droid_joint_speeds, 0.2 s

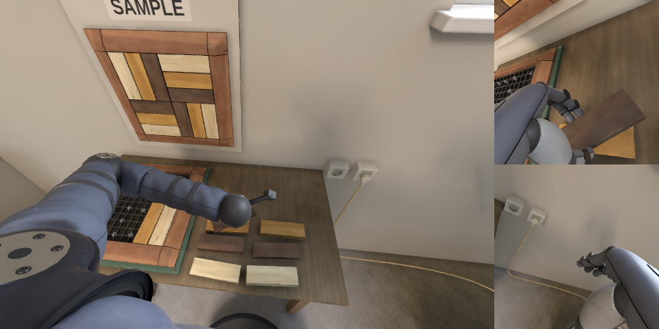R joints 102 95 -69 134 -91 85 -141, 381 -361 386, 0 0 -100, 100 0 0, 96, tips 15 -12 123, 21 106 124, 4 106 125, -13 107 122, -28 104 102. L joints 54 47 -90 129 28 -108 129, 392 210 67, -3 -4 -100, -66 -75 4, 41, tips 15 -19 124, 23 -75 125, 6 -75 125, -10 -41 57, -22 -42 51. Torso joints 764. Base. Head 24 47. Camera 123 32 655, 62 28 -73, 41 -91 0

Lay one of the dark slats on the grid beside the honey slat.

[0.00, 0.00, 0.00, 0.00, 0.00, -0.01, -0.01, 0.00, 0.000, 0.000, 0.000, 0.000, 0.000, 0.000, 0.000, 0.000, 0.000, 0.000, 0.000, 0.000, 0.000, 0.000, 0.000, -0.16, 0.60, 0.28, 0.01, 0.24, 0.19, 0.19, 0.73, 0.000, 0.000, 0.000, 0.000, 0.000, 0.000, 0.000, 0.000, 0.000, 0.001, -0.012, -0.006, 0.000, 0.000, 0.000, 0.000, 0.000, 0.000, 0.00, 0.00, 0.00]
